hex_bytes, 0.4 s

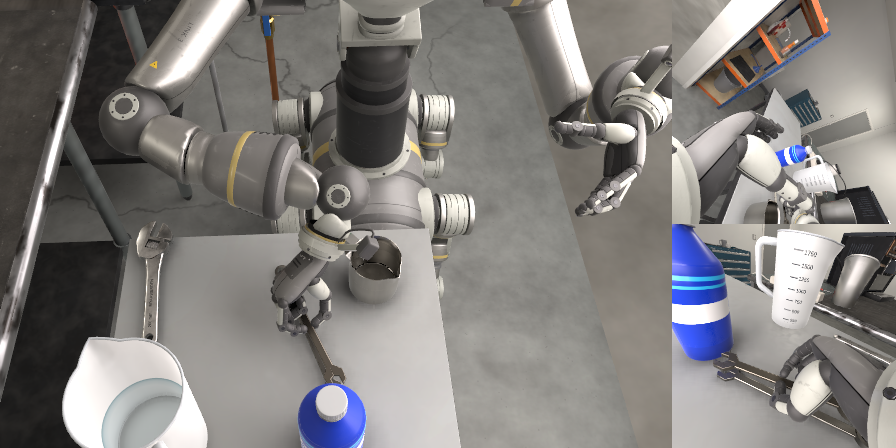R -38 823 362, 20 86 -46, -90 -2 -43, 2, tips 15 27 91, 16 46 92, 5 38 53, -8 36 47, -18 35 43. L 286 590 469, -95 -8 -30, -26 -33 91, 81, tips 13 10 103, 18 -89 104, 3 -89 105, -11 -90 102, -24 -88 86. Camera 858, 0 84 55, 100 0 0

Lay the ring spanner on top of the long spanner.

7C47FA86A7EB7E783BFFF800800800800800800800800800800800800800800800800800801800800800000800800800800800800800800800800800800800800800
